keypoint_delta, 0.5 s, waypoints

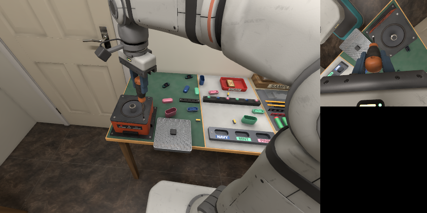R -65 305 363, 0 100 0, -72 0 70, 31. Base. Head 8 48. Camera 579, 0 74 67, 100 0 0

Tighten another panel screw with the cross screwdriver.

R497500501502499551498499448 B500500500
